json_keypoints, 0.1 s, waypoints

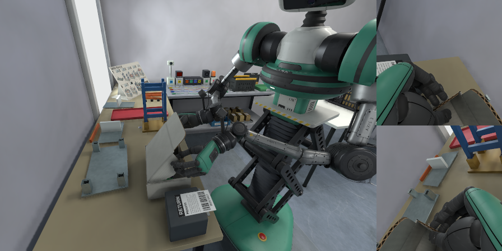R 504 -180 145, 91 16 -38, 10 -98 -18, 1, tips 15 37 125, 21 54 126, 4 54 125, -12 54 121, -27 50 110. L 556 15 144, 70 -61 -37, -59 -79 18, 12, tips 16 -32 125, 21 -60 126, 3 -59 124, -13 -54 122, -28 -55 109. Base. Camera 735 396 501, -44 -77 -47, -88 48 4
{"right": {"points": [395.0, -199.1, 190.2, 503.4, -169.5, 146.6, 505.4, -190.6, 142.7], "thumb": [14.9, 37.5, 124.5], "index": [20.7, 53.6, 125.5], "middle": [3.5, 54.3, 124.9], "ring": [-12.2, 54.3, 121.5], "little": [-27.3, 50.4, 109.6]}, "left": {"points": [471.5, 87.6, 189.1, 546.1, 1.9, 147.3, 565.1, 27.5, 141.3], "thumb": [15.7, -31.6, 124.7], "index": [21.0, -59.5, 125.5], "middle": [3.5, -58.6, 124.3], "ring": [-12.7, -53.6, 121.7], "little": [-27.6, -54.9, 109.2]}, "base": [0.0, 0.0, 0.000]}

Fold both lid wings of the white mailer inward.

{"right": {"points": [396.5, -199.3, 189.2, 504.2, -169.2, 144.6, 506.3, -188.7, 140.9], "thumb": [14.9, 41.5, 123.5], "index": [20.6, 50.9, 124.7], "middle": [3.6, 53.0, 124.6], "little": [-27.1, 51.3, 109.6]}, "left": {"points": [473.7, 87.3, 190.2, 544.0, -3.3, 148.3, 570.5, 32.3, 140.1], "thumb": [15.7, -25.9, 124.7], "index": [21.0, -67.3, 125.6], "middle": [3.5, -66.2, 125.3], "ring": [-11.8, -70.4, 120.7], "little": [-28.0, -67.1, 109.3]}, "base": [-0.3, 0.1, 0.001]}
